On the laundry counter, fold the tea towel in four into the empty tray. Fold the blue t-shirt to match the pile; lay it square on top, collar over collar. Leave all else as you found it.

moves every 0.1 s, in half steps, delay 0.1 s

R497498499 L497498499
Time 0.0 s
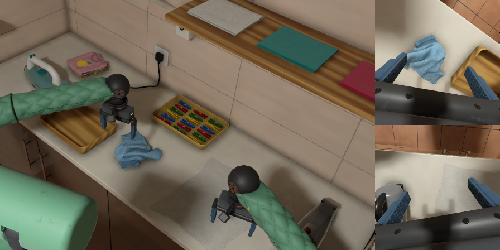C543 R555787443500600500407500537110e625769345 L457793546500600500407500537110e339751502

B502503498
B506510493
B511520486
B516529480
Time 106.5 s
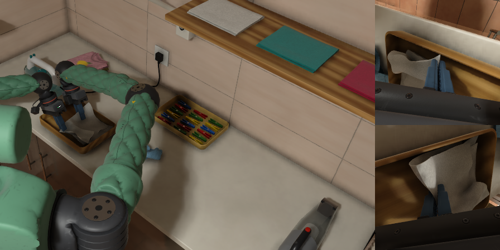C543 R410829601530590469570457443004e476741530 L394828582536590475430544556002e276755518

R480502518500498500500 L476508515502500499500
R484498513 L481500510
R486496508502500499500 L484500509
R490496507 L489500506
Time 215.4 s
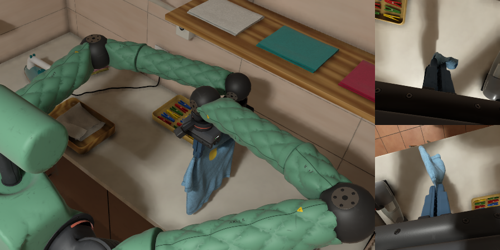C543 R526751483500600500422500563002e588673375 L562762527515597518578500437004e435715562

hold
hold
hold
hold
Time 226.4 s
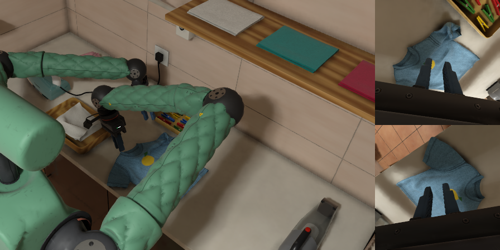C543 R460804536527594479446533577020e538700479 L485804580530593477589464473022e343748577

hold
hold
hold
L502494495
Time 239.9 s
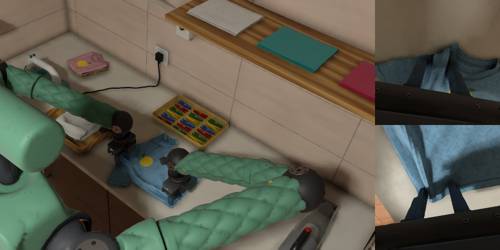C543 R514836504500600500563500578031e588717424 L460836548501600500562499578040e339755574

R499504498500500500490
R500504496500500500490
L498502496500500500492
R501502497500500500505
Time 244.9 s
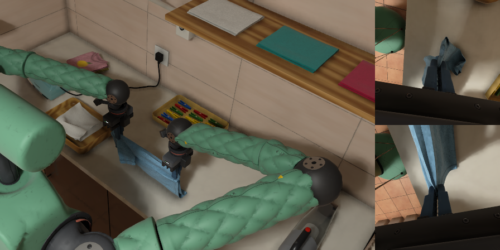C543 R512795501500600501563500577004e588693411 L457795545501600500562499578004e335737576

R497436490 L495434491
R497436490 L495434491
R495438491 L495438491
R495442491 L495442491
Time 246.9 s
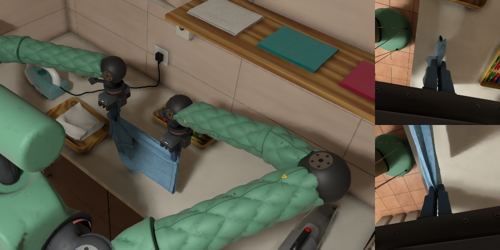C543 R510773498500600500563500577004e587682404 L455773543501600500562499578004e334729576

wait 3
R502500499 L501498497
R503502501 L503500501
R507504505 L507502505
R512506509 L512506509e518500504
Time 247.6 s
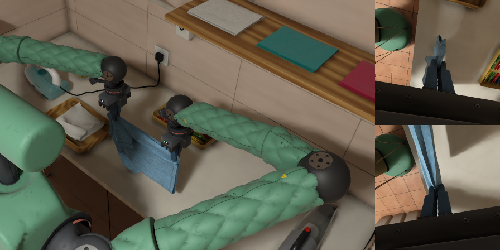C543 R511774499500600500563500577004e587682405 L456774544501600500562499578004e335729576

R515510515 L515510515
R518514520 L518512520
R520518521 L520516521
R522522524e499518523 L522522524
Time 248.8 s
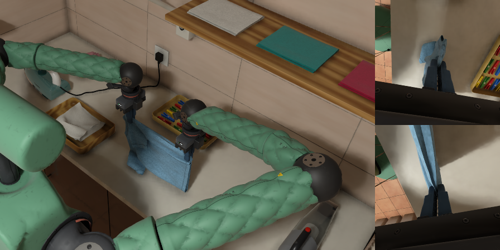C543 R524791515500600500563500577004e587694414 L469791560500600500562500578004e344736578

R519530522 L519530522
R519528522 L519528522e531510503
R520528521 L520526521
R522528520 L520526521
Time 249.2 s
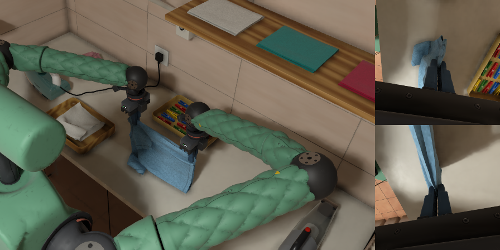C543 R528798521500600500563500577004e587697418 L473798565500600500562500578004e347738578

R518526517 L518526517
R515522515 L515522515
R511516512 L512516514
R509512509 L509512509
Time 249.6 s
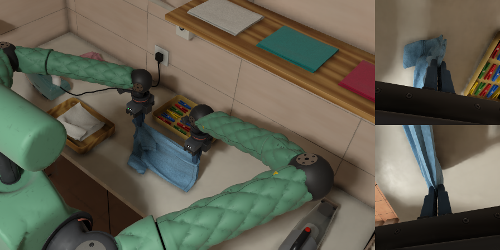C543 R531804525500600500563500577004e587701420 L477804570501600500562500578004e350741579

R506508503 L506506503
R505504502 L505502502
hold
hold
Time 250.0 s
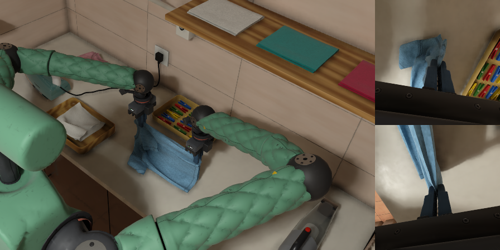C543 R532805526500600500563500577004e587702421 L478805571501600500562499578004e351741579

L498498496
hold
hold
L501496497
hold
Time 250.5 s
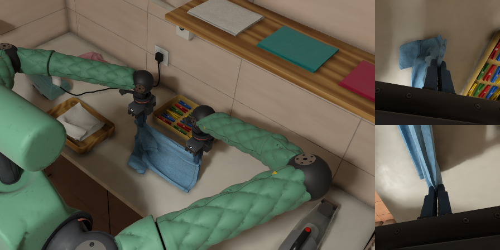C543 R532805526500600500563500577004e587702421 L478805571501600500562499578004e351742579

L504496498
hold
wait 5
R500498496 L499498494
R497500495502500499500 L498498492502500499500
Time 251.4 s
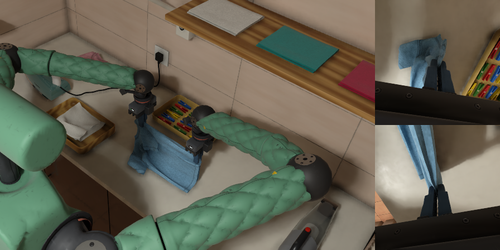C543 R532805526500600500563500577004e587702421 L478805571501600500562499578004e351742579

R495502491504500495500 L495500491505500497500
R493504488506500494500 L492502489507500496500
R490506485510500493500 L490506485508500493500
R489506483511500492500 L488508482511500492500
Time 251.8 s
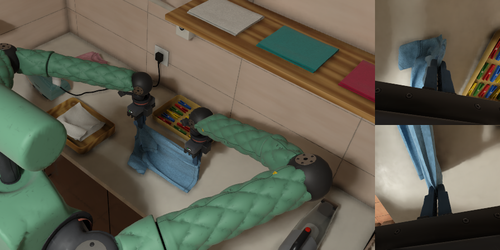C543 R531807525503600504563495577004e587701420 L477806569503600504562495578004e348742578

R487510480513500491500e497498504 L486510478513500491500
R486512478514500488500e499500503 L485512476514502488500
R483514477516500487500e500508504 L482514476516502487500
R482516476516500487500e500506504 L482514476516500487500
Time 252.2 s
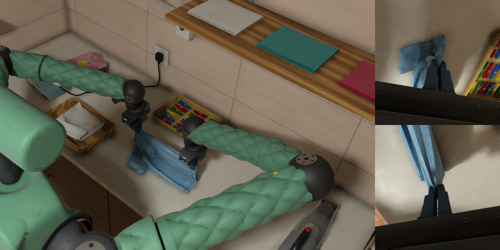C543 R528809521511598514562482576004e587700419 L473809565511598514562482577004e342744577

R485518476516500487500 L483516477516500487500
R484518479517500486500 L485518476517500486500
R483520477517500486500 L483518477517500486500e483510493
R484520475516500487500 L483520477517500486500e485514492
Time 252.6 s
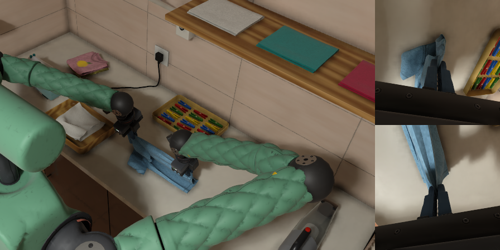C543 R524814516521594526560467573004e587702419 L469814560521594526559467574004e336747575

R484520475517500486500 L485520476517500486500
R483520477517500486500 L485520476516500487500
R484520479517500486500 L483520477516500487500
R484520479516500487500 L483518477517500486500
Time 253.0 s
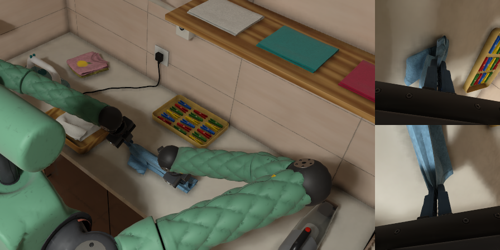C543 R521819512530588537555452568004e588708421 L466819556530588537555452569004e330751573

R483520477514500488500 L483520477516500487500
R485520476515500490500e496530518 L485520476513500491500
R484522475513500491500e496532518 L485520476513500491500
R483522477512500489500 L482522476513500491500
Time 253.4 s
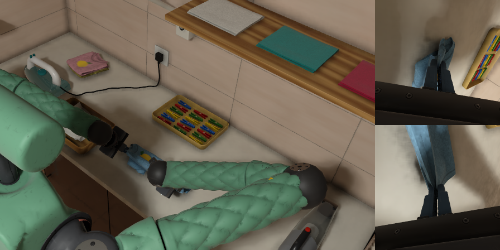C543 R517824507537581546551441562004e587715424 L462824551537580546550441563004e326756570

R483522477510500490500 L483520477511500492500
R486520478511500492500 L486520478511500492500
R488518482511500492500 L488518482510500493500
R490514482510500493500 L489514483508500493500
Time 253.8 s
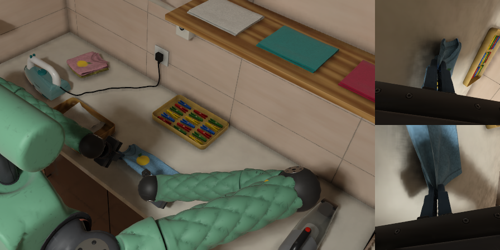C543 R514829503542574553547433557004e586723428 L459829547542574553546433557004e324761568

R491512484506500494500 L490510485506500494500
R492508489504500495500 L493506488506500494500
R495504491 L495504491
R497502495504500498500 L497502495504500498500
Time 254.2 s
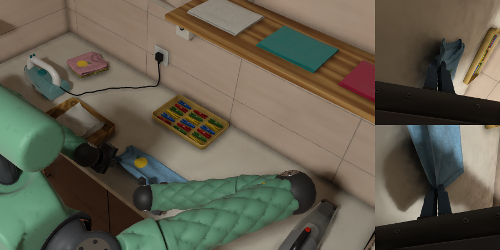C543 R512832501545570555544429554004e586727429 L457831544545570556543428555004e322764567

hold
hold
hold
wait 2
R501498497500500500516 L501498497500500500516
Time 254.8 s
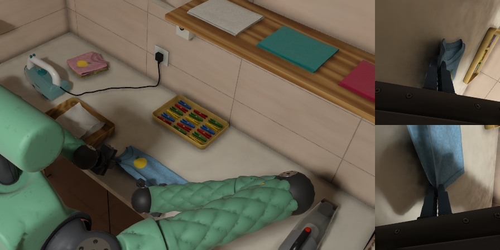C543 R511832500545569556544428554004e585728430 L457832544546569556543428554004e322764567

hold
R501496497 L501496497
L498496496
hold
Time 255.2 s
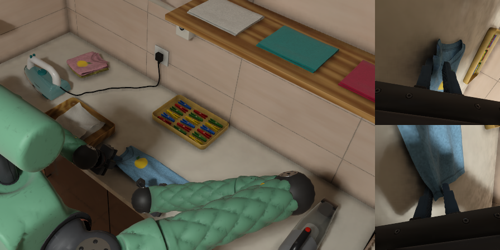C543 R512832500545569556544428554020e586728429 L456832544546569556543428554020e322764567

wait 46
L501496497
hold
R498496496
L500496496
R500498496
hold
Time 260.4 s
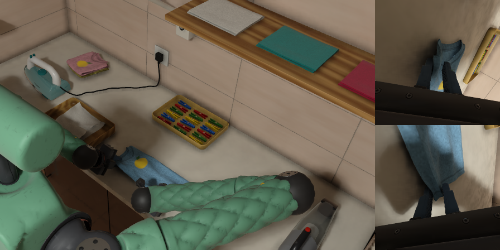C543 R511832500545569556544428554020e586728429 L456832544546569556543428554020e322764567

hold
hold
R497494495 L497496495
R493492490 L494492489
R488488482e498494505 L488486482e502490504
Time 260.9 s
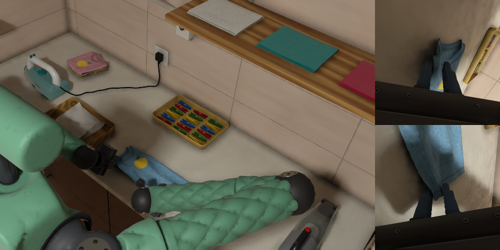C543 R511831500545569556544428554020e586728429 L456831544546569556543428554020e321764567

R483482477 L483482477e498490501
R481478474498500501500 L481478474
R481476474 L481476474497500504500
R482472476496500505500 L484472475494500506500
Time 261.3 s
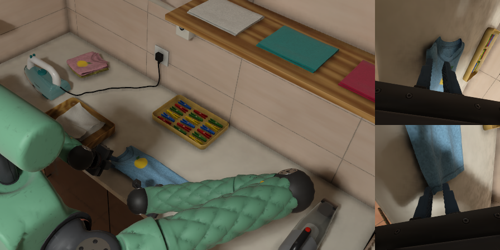C543 R507828495545570556544429554020e585726430 L452828539545570556543428554020e319762566

R486472478491500509500 L486470478490500507500
R486470478489500508500 L487470480490500507500
R485470481490500507500e504470491 L493480488494500506500
R492480489494500506500
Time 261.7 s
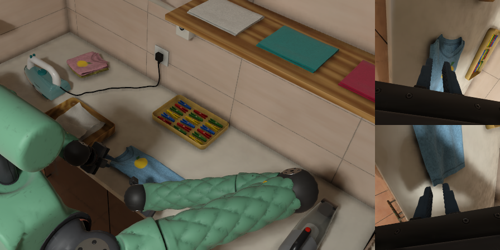C543 R504822491541576551547435559020e586720427 L449822535542575551547434559020e318759567

hold
hold
hold
R502496499500500500540 L501496497500498500540
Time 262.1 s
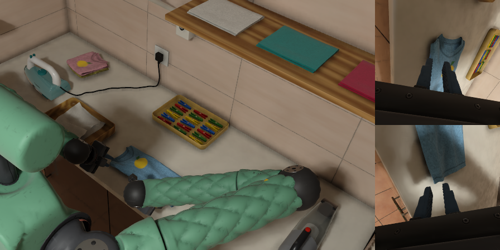C543 R503820490540577550549437560020e586719427 L449822535541576551547435559020e319759567

R503494501497498499540 L500494496498496501540
R504492507496494500540 L503492496497494499540
R505490513494492501526 L503492496495494498520
R509488520490490503500 L503490496492492498500
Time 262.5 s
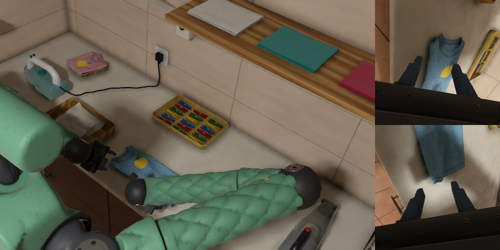C543 R504819492538579549547438563066e586716426 L449821535540576551545435562066e320759567

R512486526488486502500 L505486497491488496500
R513484529485482501500e494450497 L509484495489484497500
R514482534483480502500 L511484494486482496500
R515480540481478503500 L511482494485480494500
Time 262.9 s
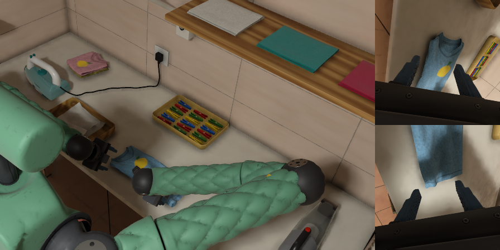C543 R506817498532584544540446574066e586706425 L451819535537579548537440571066e322759568

R514480543479476502500 L512480493484478495500
R512480543477474503500 L515480494484476495500e529498512
R510482540477474503500 L514484492484476495500
R508484539477474503500e475456525 L518486490483476493500
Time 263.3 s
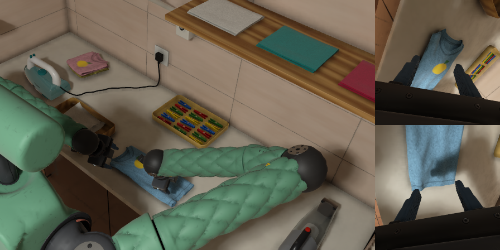C543 R509813508523591535526460588066e582695426 L453815534532584544521448583066e327759570

R507486537477474503500e476462527 L518488490481476494500
R504488537477474503500e476476531 L519490492482476496500
R501492531478474505500e479488532 L518492490484478495500
R498494530480474504500 L519494490483476493500
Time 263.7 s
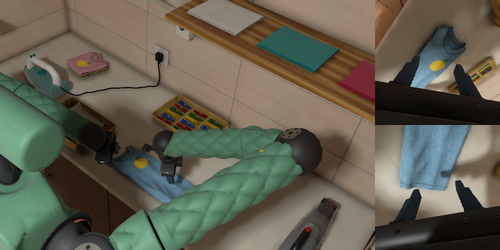C543 R510811517515597521508477597066e577687432 L457813533528588538503460592066e332761571

R495496528482472505500 L519496490484474495500
R494498526486470508500 L519498490486472496500
R492498527489468508500 L521498489487472498500
R490500528490468507500 L523498488487470498500
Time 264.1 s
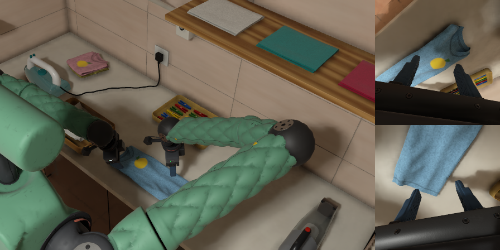C543 R509811524506599511487490599066e575689436 L462813531525591532483471594066e339765572

R488502529491468509500 L524498489487470498500
R488504529491468509500 L525500487487470498500
R487504527491468509500e491536530 L525502487487470498500e539518501
R483506527491468509500 L526502486488470495500
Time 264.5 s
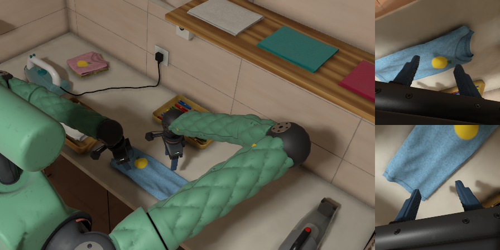C543 R507812531498600504463495593066e574695441 L467814529519594528461481590066e347769572

R482506526490468507500 L526502486489470497500
R481508524490468507500 L527504483487470498500
R481508524491470509500 L530504484487470498500
R483510518491472509500 L528506485489474497500
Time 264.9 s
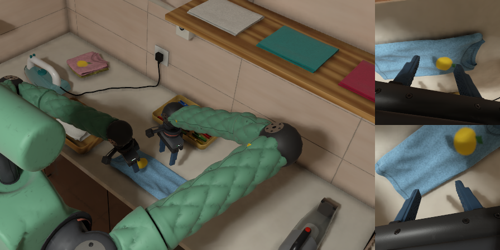C543 R503814537491600495442499581066e572702448 L473815527515596523440491580066e355775571

R484508516492476507500 L525506484489478497500
R483510514494478506500 L520506487492480498500
R483508511496480505500 L518504488493482499500
R488506507497486504500 L517504489495486498500
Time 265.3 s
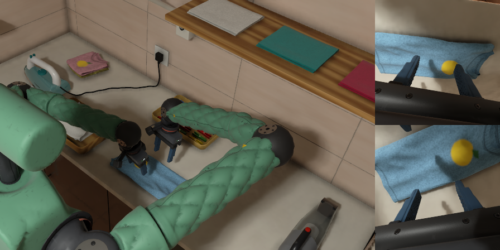C543 R499817542488598487428500569066e569709453 L478817524514597518427497569066e361780570

R491504505497490504500 L511502492496490497500
R494502501496492502500 L507500492497492499500
R495500498 L506500494
R497498499500498500500
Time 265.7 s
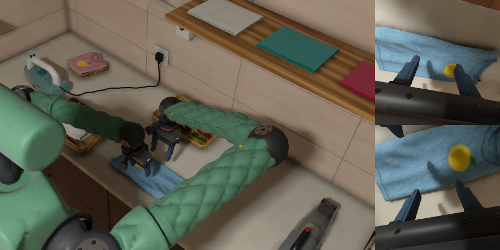C543 R497818543487598484423500563066e567711455 L480818523513598516422500563066e363782569

L501498497500500500500
hold
L500496496
hold
hold
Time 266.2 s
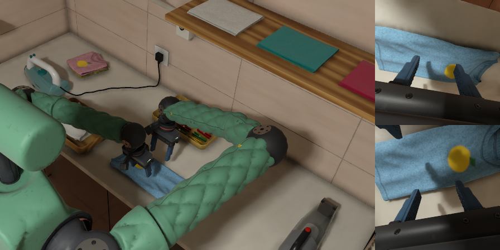C543 R497818543487598484422500563066e567711455 L481818523513598516422500563066e363782569

Re498520505
Re510548497 Le501496502
Re518576488
Re515582490
Re513578491 L501498497
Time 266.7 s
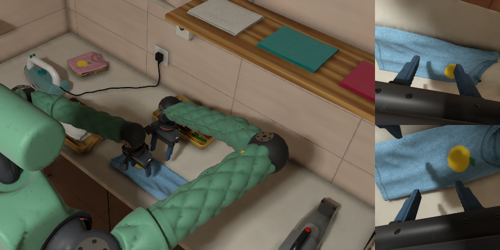C543 R497818543487598484422500563066e571722452 L481818523513598516422500563066e363781570

Re509580488
R498498496e504582491
Re501582493
Re500578491
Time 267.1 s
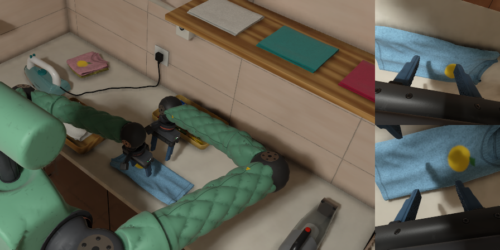C543 R497818543487598484422500563066e573738449 L481818523513598516422500563066e363781569

Re494578494
Re492578493
Re488576495
hold
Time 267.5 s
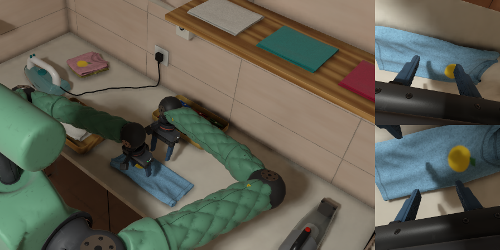C543 R497818543487598484422500563066e573753446 L481818523513598516422500563066e363781570

Re494522501
hold
hold
R501496497
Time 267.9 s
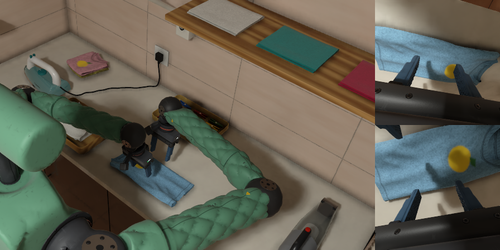C543 R497818543487598484422500563066e573755446 L481818523513598516422500563066e363781570

R503496496 L502498495
R505496493 L505498493 B500500502
R509498486500502500500 L508496489500502500500 B501501504
R511498483500504500500 L510496485 B503502506
